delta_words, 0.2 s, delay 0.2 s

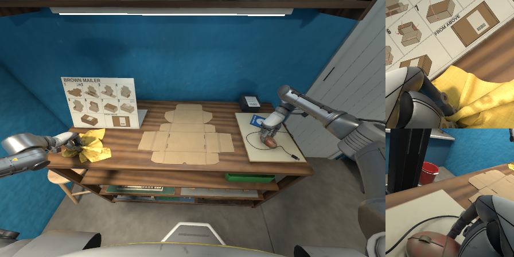R 422 571 446, 8 98 -19, -92 0 -40, 32, tips 13 17 134, 17 81 135, 7 48 68, -11 47 60. L -606 589 396, 0 100 7, -3 7 -100, 0, tips 17 -42 135, 27 -53 135, 4 -52 136, -11 -51 131. Base. Head 3 47. Camera 1430, 0 74 67, 100 0 0

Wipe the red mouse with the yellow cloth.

R left 4 up 37 away 10 close 15t502529493i502472493m500500500r500499500 L left 2 up 61 near 6 tipnear 13t506457477i491523488m501514492r500499500
